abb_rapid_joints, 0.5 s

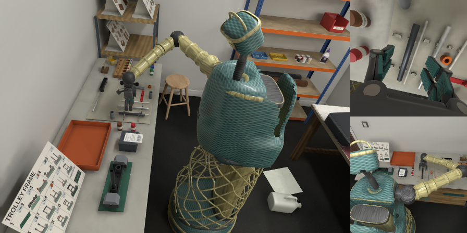R joints 97 62 65 115 85 72 53, 643 -325 106, 0 0 -100, 1 -100 0, 70. Torso joints 707. Base. Camera 399 1040 1223, -5 -75 -65, -99 -2 10
MoveAbsJ [97.0,62.2,64.9,115.3,84.8,71.6,52.6], vmax, fine, tool0;
g_MoveTo 69.9;
Set_torso [707.2];
Set_base [0.0,0.0,0.0];

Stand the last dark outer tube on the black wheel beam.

MoveAbsJ [95.8,61.6,64.0,114.8,83.1,69.8,53.2], vmax, fine, tool0;
g_MoveTo 40.9;
